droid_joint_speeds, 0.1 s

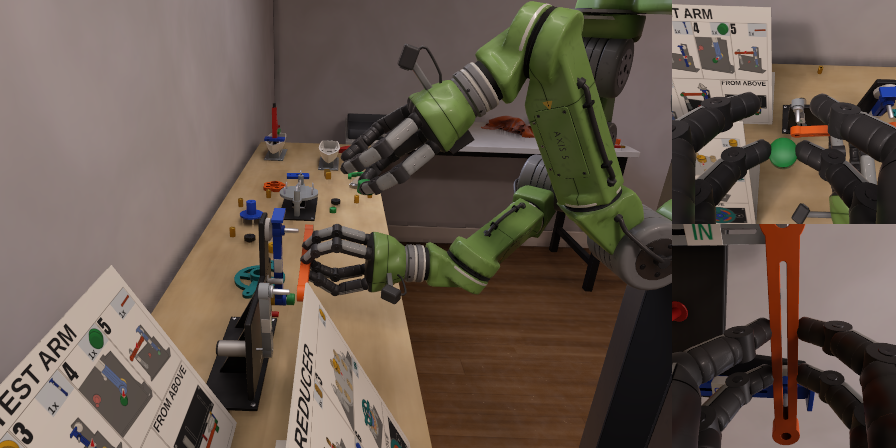R joints -48 -18 78 23 69 56 -107, 606 112 1012, 100 1 0, 0 18 98, 12, tips 18 -13 146, 18 15 146, -18 14 146, -18 -14 145. L joints 4 -30 92 90 140 123 -134, 539 217 1194, 79 1 -62, 1 -100 0, 33, tips 18 25 147, 18 -24 147, -18 -16 145, -18 16 145. Torso joints 710. Base. Camera 565 817 1375, 0 -92 -39, -100 -2 3

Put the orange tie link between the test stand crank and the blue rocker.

[0.03, 0.08, -0.05, -0.03, 0.00, -0.04, 0.02, 1.00, 0.000, 0.000, 0.000, 0.000, 0.000, 0.000, 0.000, 0.000, 0.000, 0.000, 0.000, 0.000, 0.00, 0.00, 0.00, 0.00, 0.00, 0.00, 0.00, 0.74, 0.000, 0.000, 0.000, 0.000, 0.000, 0.000, 0.000, 0.000, 0.000, 0.000, 0.000, 0.000, 0.000, 0.000, 0.000, 0.00]
